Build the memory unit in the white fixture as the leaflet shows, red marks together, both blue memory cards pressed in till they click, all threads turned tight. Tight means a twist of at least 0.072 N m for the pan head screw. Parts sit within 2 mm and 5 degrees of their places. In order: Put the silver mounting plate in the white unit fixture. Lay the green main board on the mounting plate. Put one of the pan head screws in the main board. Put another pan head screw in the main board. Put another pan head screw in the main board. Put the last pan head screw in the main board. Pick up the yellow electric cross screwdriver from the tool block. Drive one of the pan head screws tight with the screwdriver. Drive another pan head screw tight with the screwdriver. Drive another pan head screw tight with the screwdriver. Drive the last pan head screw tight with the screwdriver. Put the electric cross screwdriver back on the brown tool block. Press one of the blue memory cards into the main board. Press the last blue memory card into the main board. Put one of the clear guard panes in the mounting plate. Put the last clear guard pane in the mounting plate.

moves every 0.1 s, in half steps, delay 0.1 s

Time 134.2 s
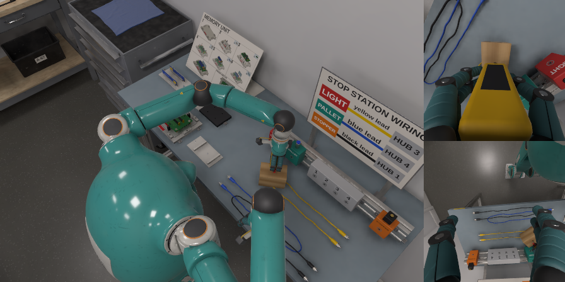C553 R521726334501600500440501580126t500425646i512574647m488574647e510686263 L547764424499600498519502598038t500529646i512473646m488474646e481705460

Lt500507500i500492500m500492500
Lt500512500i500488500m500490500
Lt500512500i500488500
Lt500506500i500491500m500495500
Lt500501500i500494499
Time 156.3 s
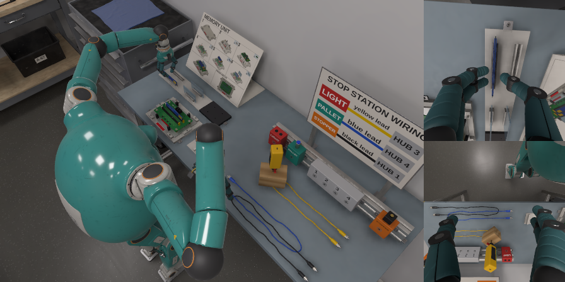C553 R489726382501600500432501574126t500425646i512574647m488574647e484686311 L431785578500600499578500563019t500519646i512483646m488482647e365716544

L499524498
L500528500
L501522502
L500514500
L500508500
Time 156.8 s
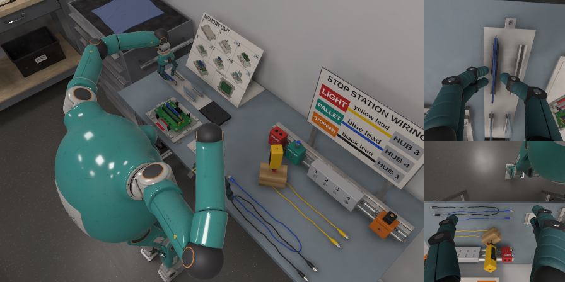C553 R489726382501600500432501574126t500425646i512574647m488574647e484686311 L431790578500600499578500563019t500519646i512483646m488482647e365719544

hold
hold
hold
Lt500495500i500504500m500505500
hold
Lt500495500i500504500m500505500
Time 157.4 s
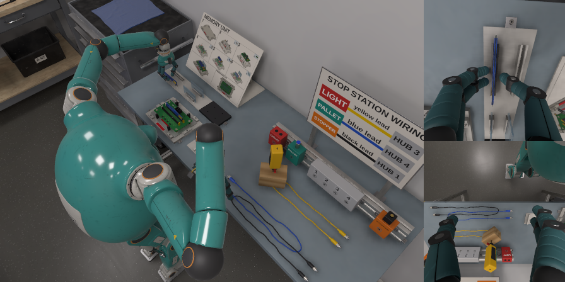C553 R489726382501600500432501574126t500425646i512574647m488574647e484686311 L431791578500600499578500563015t500516646i512484646m488484647e365719544

Lt500495500i500504500m500506500
Lt500495500i500504500m500505500
Lt500495500i500504500m500506500
Lt500495500i500504500m500506500
Lt500499500i500504501m500501500
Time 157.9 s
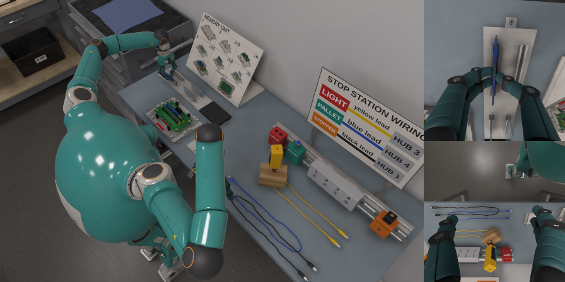C553 R489726382501600500432501574126t500425646i512574647m488574647e484686311 L431791578500600499578500563002t500510646i512490646m488491647e365719544

Lt500500499i500505500
Lt500488494i500508496m500511495
Lt500476487i500515492m500520491
Lt500469480i500521487m500525486
L500494500m500525486
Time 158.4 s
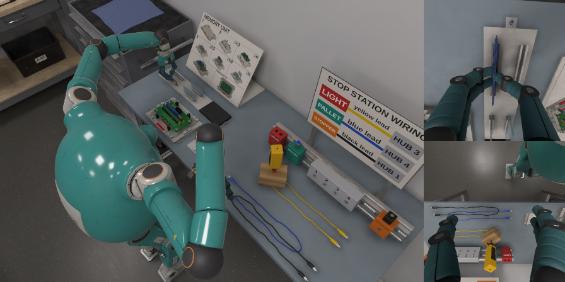C553 R489726382501600500432501574126t500425646i512574647m488574647e485686311 L431791578500600499578500563000t500507645i512492646m488492647e365719544

L500484500t500471481i500522488
L500468500t500472482
L502456499
L502446493
L500438485
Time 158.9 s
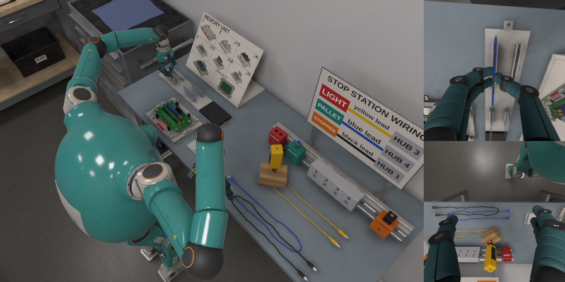C553 R489726382501600500432501574126t500425646i512574647m488574647e484686311 L431783578501600499578500563000t500507645i512492646m488492647e364716544

L503448463499500503500
L507470429
L510488406
L511496397498500501500
L511500395496500501500e495490498
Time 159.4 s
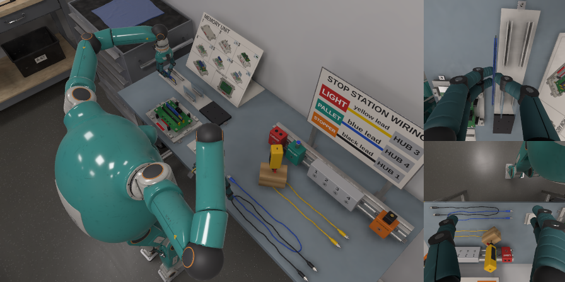C553 R489726382501600500432501574126t500425646i512574647m488574647e485686311 L432774561499600499578501563000t500507645i512492646m488492647e360711544

L511502395e502490499
L512500394496500501500
L510504393
L511498395496500501500
L511500395497500503500
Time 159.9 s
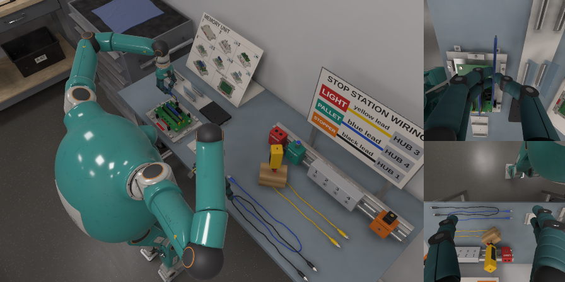C553 R489726382501600500432501574126t500425646i512574647m488574647e485686311 L435774533498600498578503563000t500507645i512492646m488492647e361709544

L512502399
L510502404496500501500
L507508424496500501500
L505518457
L502520484
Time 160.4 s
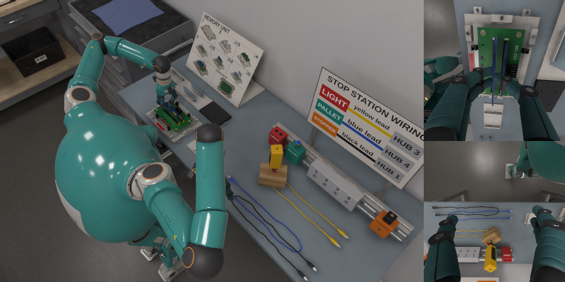C553 R489726382501600500432501574126t500425646i512574647m488574647e485686311 L437775509496600496578505563000t500507645i512492646m488492647e371712544

L500514496
hold
hold
hold
hold
L501502502501500497500
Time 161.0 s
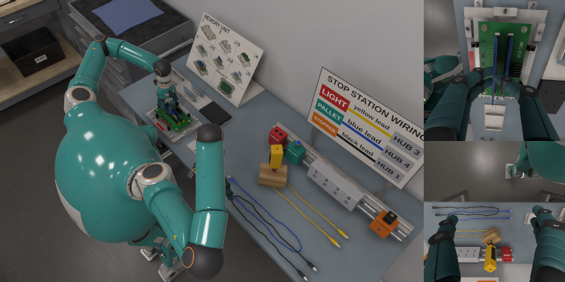C553 R489726382501600500432501574126t500425646i512574647m488574647e484686311 L437777508496600496578506563000t500507645i512492646m488492647e372713544

L501502502502502495500
L501502502
L500504500t500473483i500523487m500526486
L500506500499500498500
L500508500
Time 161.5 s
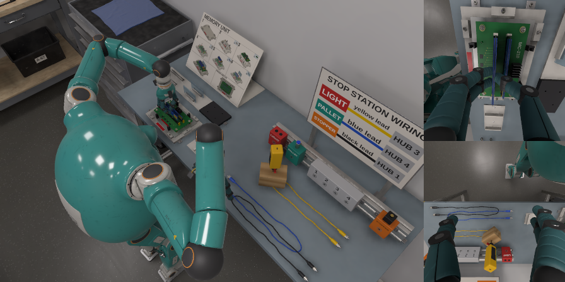C553 R489726382501600500432501574126t500425646i512574647m488574647e484686311 L437778508498600497578503562000t500507645i512492646m488493647e371714544

L500510500
L500512500
L500510500
L500510500
L500510500
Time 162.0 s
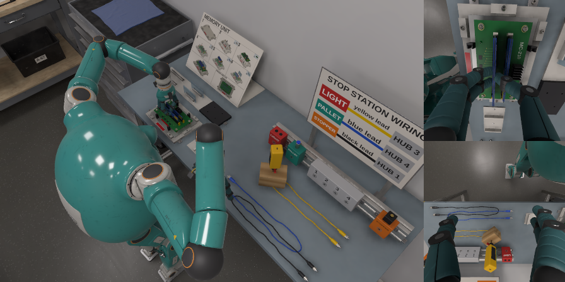C553 R489726382501600500432501574126t500425646i512574647m488574647e484686311 L437781508499600496578503562000t500507645i512492646m488493647e371715544

hold
hold
hold
L499500503
L497498503
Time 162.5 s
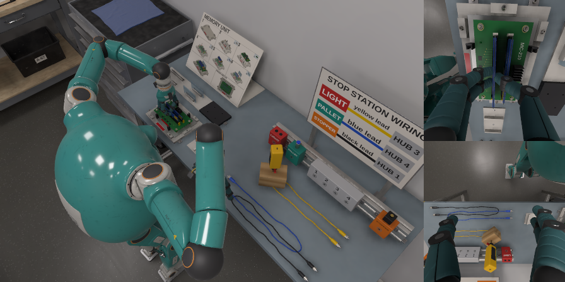C553 R489726382501600500432501574126t500425646i512574647m488574647e485686311 L437781508499600496578503562000t500507645i512492646m488493647e371716544

L497498503503500501500
hold
L501502502
L501504502
L500504500
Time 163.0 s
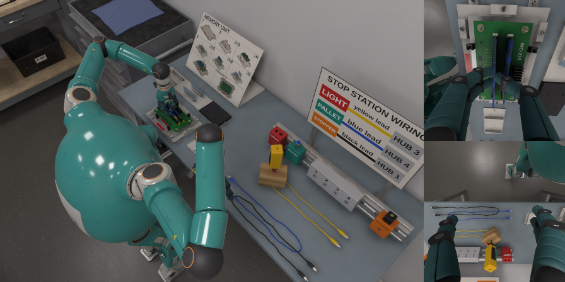C553 R489726382501600500432501574126t500425646i512574647m488574647e484686311 L437781509499600496578503562000t500507645i512492646m488493647e370715544

L502504499
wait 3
L502496499
L502488499i500524486m500525487
L502482499
L500482500e499482498
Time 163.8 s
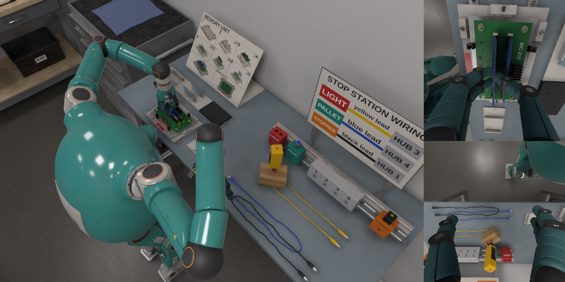C553 R489726382501600500432501574126t500425646i512574647m488574647e485686311 L437780508499600496578503562000t500507645i512492646m488493647e371715544

L500488500
L500494500
hold
hold
hold
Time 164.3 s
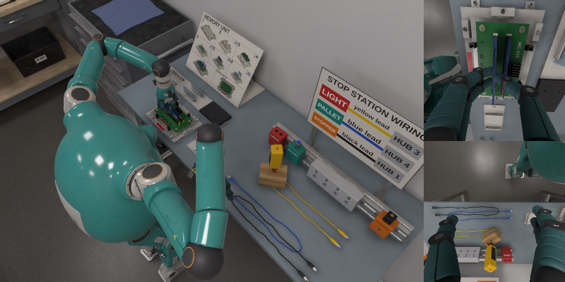C553 R489726382501600500432501574126t500425646i512574647m488574647e485685311 L437778508499600497578503562000t500507645i512492646m488493647e371713544

hold
L497500499500502500500
L497502499
L500504500
L500506500
L500510500
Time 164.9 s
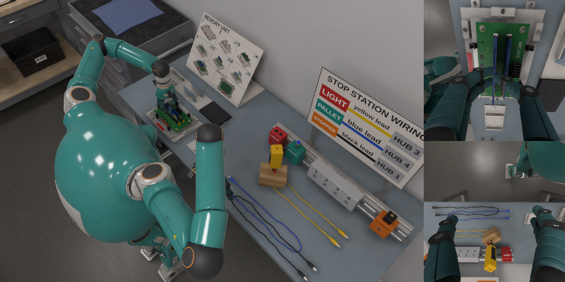C553 R489726382501600500432501574126t500425646i512574647m488574647e485685310 L437778508499600497579503561000t500507645i512492646m488493647e371713544

L500510500
L500510500
L500510500
L500512500t500474484i500524486m500525485
L498510501
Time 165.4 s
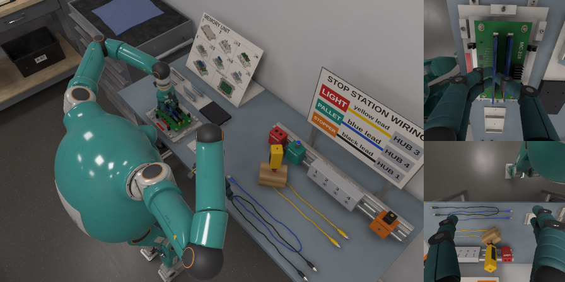C553 R489726382501600500432501574126t500425646i512574647m488574647e484685310 L437780508499600497579503561000t500507645i512492646m488493647e371714544

hold
L499504503
hold
hold
hold
L501500502499500498500
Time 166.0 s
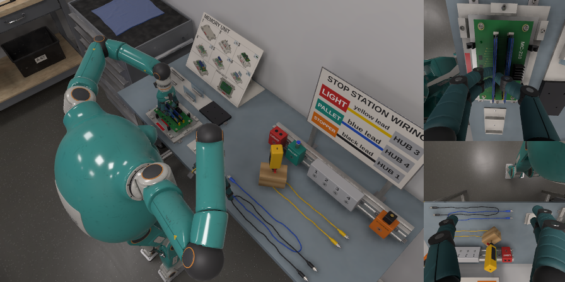C553 R489726382501600500432501574126t500425646i512574647m488574647e485685310 L437781508499600497579503561000t500507645i512493645m488493647e371715544

L502496499
L502496499
hold
L503502501
L501506502
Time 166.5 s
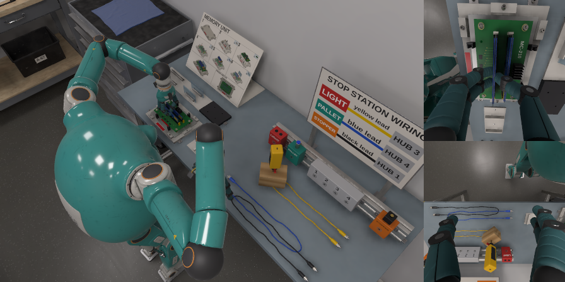C553 R489726382501600500432501574126t500425646i512574647m488574647e485685311 L437781508499600497579503561000t500507645i512493645m488493647e371714544

L499506503
hold
L499500503
hold
hold
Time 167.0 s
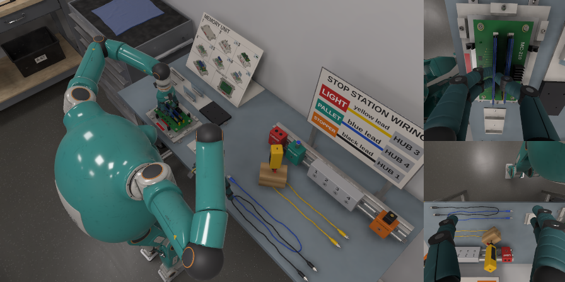C553 R489726382501600500432501574126t500425646i512574647m488574647e485685310 L437781508499600497579503561000t500507645i512492646m488493647e371715544

L501502502
L501506502503500497500
L500512500506500493500
L500514500506500493500
L500512500506500493500
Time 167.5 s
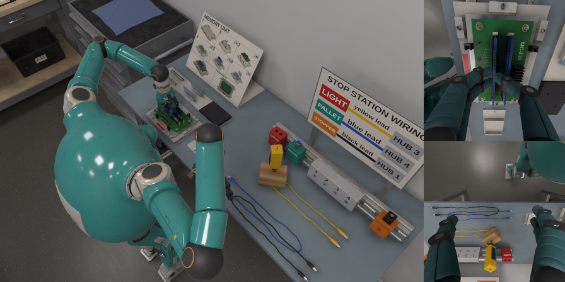C553 R489726382501600500432501574126t500425646i512574647m488574647e484685310 L437783508502600499579499561000t500507645i512492646m488493647e370715544

L500512500
L501514502501500497500
L501514502
L501514502
hold
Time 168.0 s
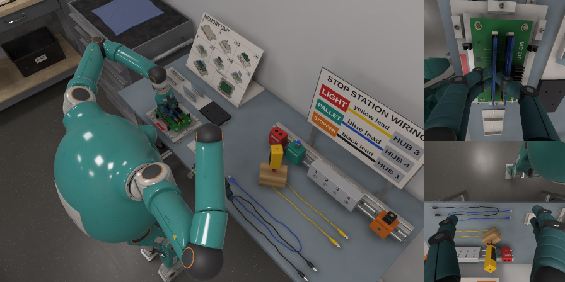C553 R489726382501600500432501574126t500425646i512574647m488574647e485685311 L437783508506600501579495561000t500507645i512492645m488493646e369716544

Lt500471481i500521489m500524487
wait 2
L501502502t500485492i500512495m500513494
Lt500501500i500501500m500501500
L501504502t500502500i500499500m500499500
L499502503t500503500i500498500m500498500
L501486502t500503500i500497500m500497500
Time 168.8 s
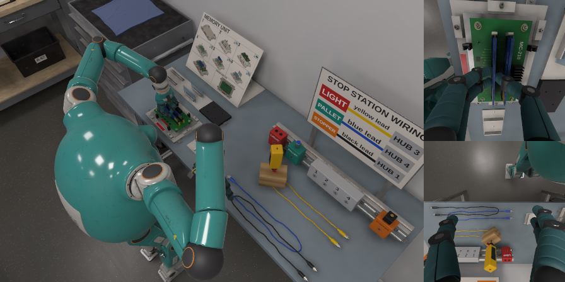C553 R489726382501600500432501574126t500425646i512574647m488574647e485685311 L437783508505600501579495561001t500508645i512490646m488491647e369716544

L502470506t500509501i500493500m500493500
L518466529499500503500t500509500i500493500
L533476556t500506500
L544488575500498504500i500499501
L548496584500498504500
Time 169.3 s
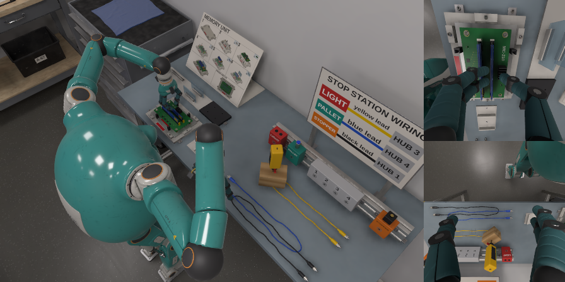C553 R489726382501600500432501574126t500425646i512574647m488574647e484685310 L442777516504600501579496561018t500518645i512483646m488484647e370713544

L549500588498498505500
L549500588
L547500582499498503500
L542502574501498504500
L530510549
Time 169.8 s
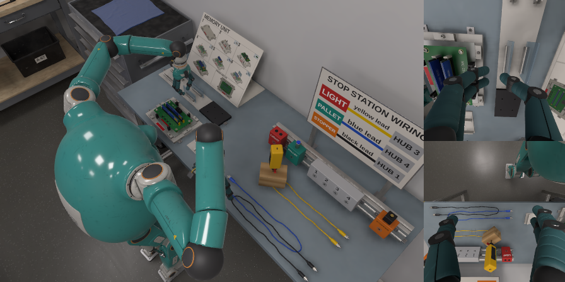C553 R489726382501600500432501574126t500425646i512574647m488574647e484685310 L455776539500600498578501563018t500518645i512483647m488483647e379714543

L516516526
L504514511
L501506504500500500500
hold
hold
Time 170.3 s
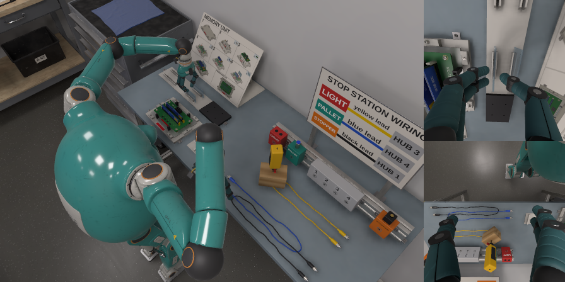C553 R489726382501600500432501574126t500425646i512574647m488574647e485685310 L458779544499600499578501563018t500518645i512483647m488483647e384716542

hold
L500514500
L500526500
L500530500
L500522500
L500514500
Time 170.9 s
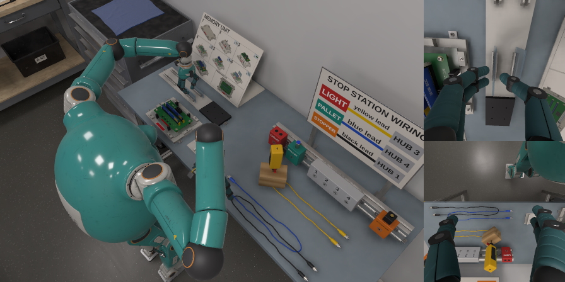C553 R489726382501600500432501574126t500425646i512574647m488574647e485685310 L458783544499600499578501563018t500518645i512483647m488483647e384718542

L500506500
hold
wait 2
Lt500496501i500506500m500506500
hold
Lt500496501i500506500m500506500
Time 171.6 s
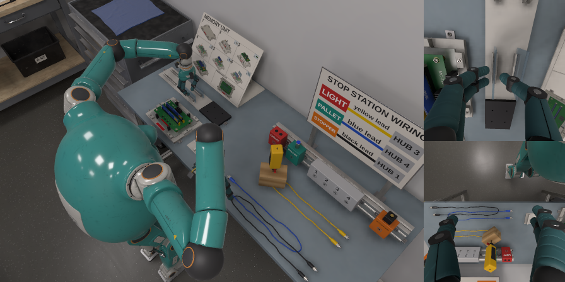C553 R489726382501600500432501574126t500425646i512574647m488574647e485685310 L458785544499600499578501563016t500517645i512484647m488484647e384719542

Lt500494500i500506500m500506500
Lt500494500i500506500m500506500
Lt500494499i500506499m500506499
L500496500t500498499i500502499m500502499
L500486500t500487493i500510495m500509495
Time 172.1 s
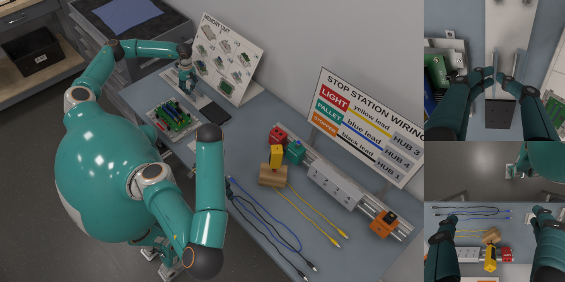C553 R489726382501600500432501574126t500425646i512574647m488574647e485685310 L458785544499600499578501563001t500511646i512492647m488492647e384719542

L500474500t500476486i500518490m500518490
L500462500t500470481i500524487m500523487
L496456491
L492452473498500501500t500472482i500523487e492470501
L487464449497500503500
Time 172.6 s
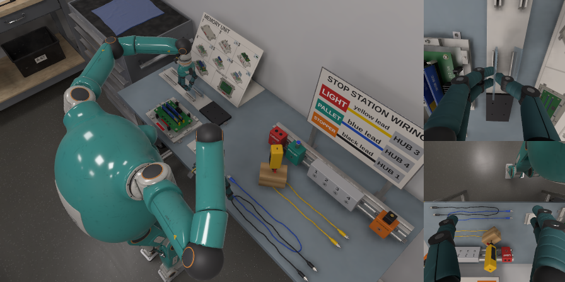C553 R489726382501600500432501574126t500425646i512574647m488574647e485685310 L458777544499600499578501563000t500508645i512494646m488494646e384715542

L480482426497500503500
L475498413498500505500
L474502416498500505500
L481504434497500503500
L488508459
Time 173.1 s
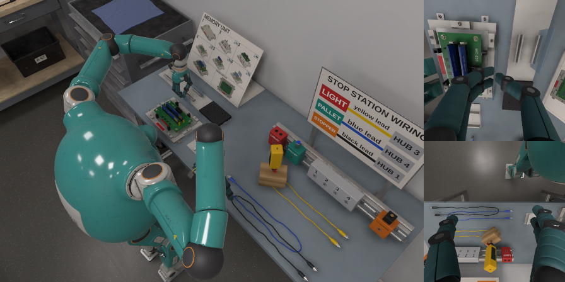C553 R489726382501600500432501574126t500425646i512574647m488574647e485685310 L452772525496600498578504563000t500508645i512494646m488493646e381712543

L495508481496500501500
L499506492
hold
L499500498
hold
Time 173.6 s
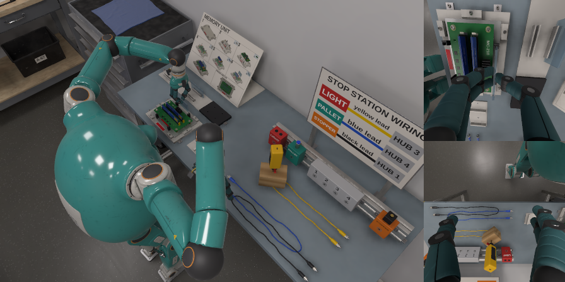C553 R489726382501600500432501574126t500425646i512574647m488574647e485685310 L451774519495600496578506563000t500508645i512494646m488493646e382713543

hold
hold
L500504500
L500508500
L500510500
L498510501
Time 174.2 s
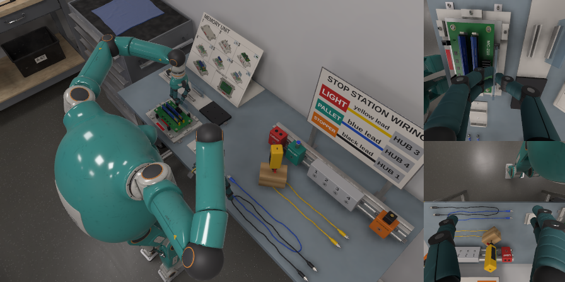C553 R489726382501600500432501574126t500425646i512574647m488574647e485685310 L451775519495600496578506563000t500508645i512494646m488493646e381713543

L498512501
L500512500502500499500
L500514500
L498516501
L500512500
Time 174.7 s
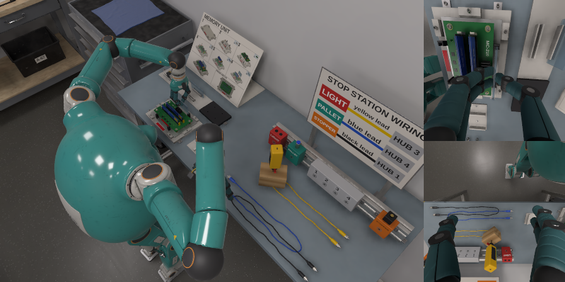C553 R489726382501600500432501574126t500425646i512574647m488574647e485685310 L450778519495600497578506563000t500508644i512494646m488493646e381715543

L500510500
L500512500
L500512500
L500512500
L500512500
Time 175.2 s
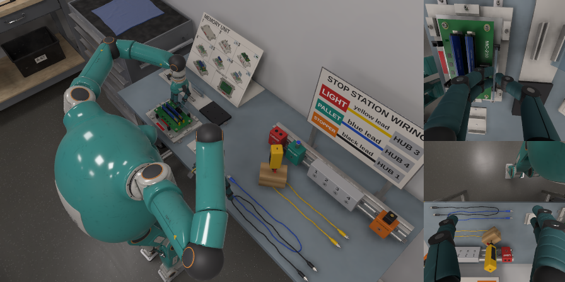C553 R489726382501600500432501574126t500425646i512574647m488574647e485685310 L450781519495600497578506563000t500508644i512494646m488493646e381716543

L500510500t500473483m500523487
L500506500
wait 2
Lt500482490i500516492m500516492
L500502500t500496498i500504498m500504498
Lt500501500i500499500m500499500
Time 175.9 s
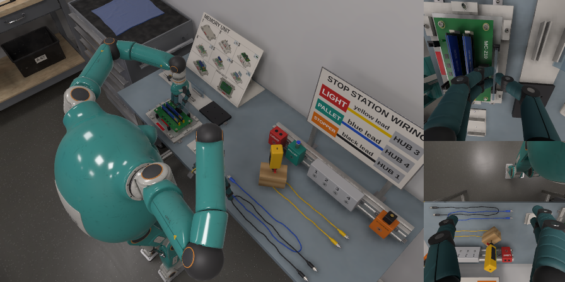C553 R489726382501600500432501574126t500425646i512574647m488574647e485685310 L450782519495600497578506563000t500508644i512494646m488493646e382717543

L500498500t500502500i500498500m500498500
L501480502t500503500i500497500m500497500
L504464509t500505500i500494500m500494500
L520468540t500507500i500492500m500492500
L537484573501500497500t500505500
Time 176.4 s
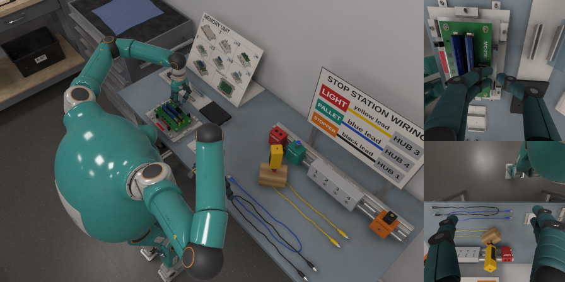C553 R489726382501600500432501574126t500425646i512574647m488574647e485685310 L451778521495600497578506563009t500514645i512488646m488488646e381715543

L547496593503500497500
L549498599503500497500
L548498595503500497500
L545500588505500496500
L530508561
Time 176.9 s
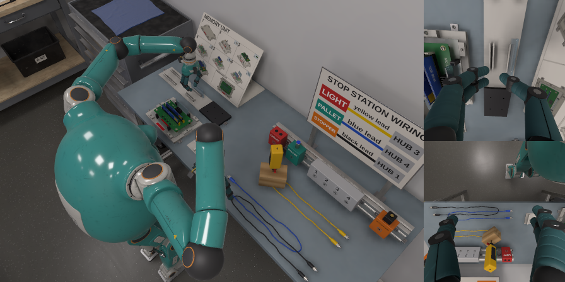C553 R489726382501600500432501574126t500425646i512574647m488574647e485685310 L464776545498600498578503563018t500518645i512483647m488483646e389715541

L517516532
L508514514
hold
L501502502
hold
hold
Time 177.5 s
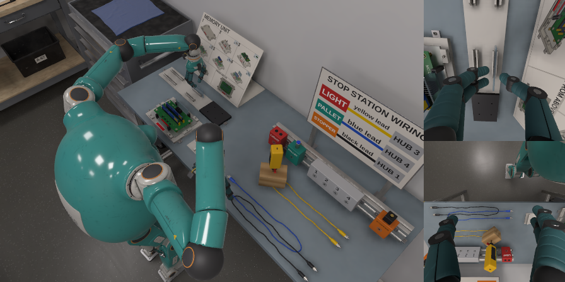C553 R489726382501600500432501574126t500425646i512574647m488574647e485685310 L468779552499600499578502563018t500518645i512483647m488483646e394717539

hold
L500512500499500498500
L500526500
L498528501
L500522500
L500514500
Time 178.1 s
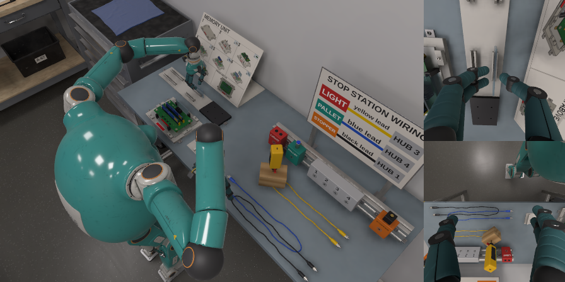C553 R489726382501600500432501574126t500425646i512574647m488574647e485685310 L467783552499600499578501563018t500518645i512483647m488483646e394719539

hold
hold
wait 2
Lt500496500i500505500m500504500
hold
Li500505500m500504500
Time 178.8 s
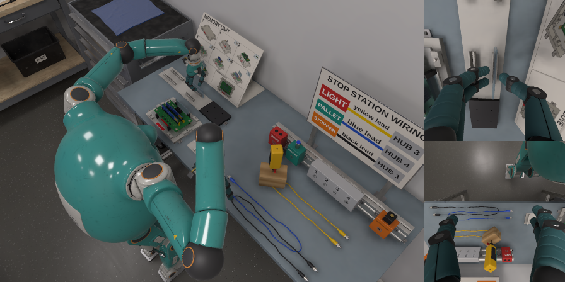C553 R489726382501600500432501574126t500425646i512574647m488574647e485685310 L467785552500600499578501563014t500516645i512485647m488485646e394720539

Lt500496501i500505500m500505500
Li500505500
Lt500496500i500505500m500505500
Lt500495500i500505500m500505500
Lt500494500i500502500m500505500
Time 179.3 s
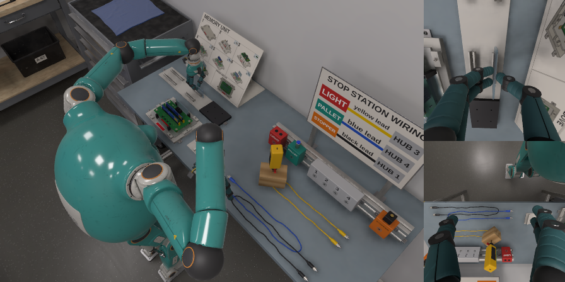C553 R489726382501600500432501574126t500425646i512574647m488574647e485685310 L467785552500600499578501563003t500511646i512492647m488491647e394720539

Lt500499499i500502499m500501499
Lt500488494i500511495m500509496
Lt500478486i500519490m500518491
Lt500471480i500524486m500523487
L500494500t500472482
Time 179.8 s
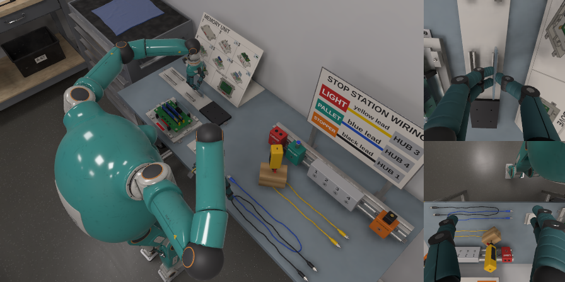C553 R489726382501600500432501574126t500425646i512574647m488574647e485685310 L467785552500600499578501563000t500508645i512493646m488493646e394720539

L500484500t500472482i500524487
L502470499
L500456500
L499444498
L496436495
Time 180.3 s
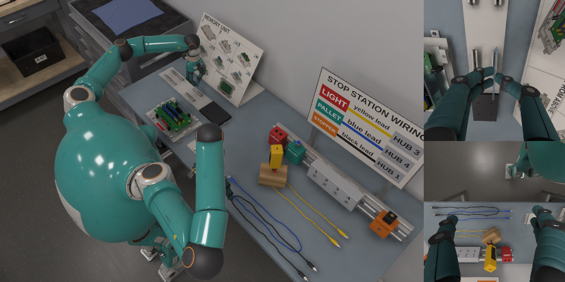C553 R489726382501600500432501574126t500425646i512574647m488574647e485685310 L468779552500600499578501563000t500508645i512493646m488493646e394717539

L485442478
L465456456
L450474433499500503500e449476513
L439490421497500503500
L437500415497500503500
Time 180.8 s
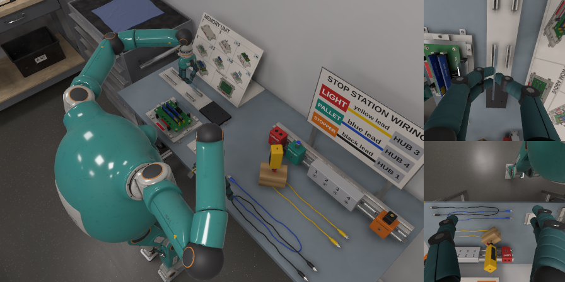C553 R489726382500600500432501574126t500425646i512574647m488574647e485685310 L459766541499600499578501563000t500508645i512493646m488493646e386710542

L437502415497500503500
L437502415497500503500
L434502414
L436502413497500503500
L437502415495500504500
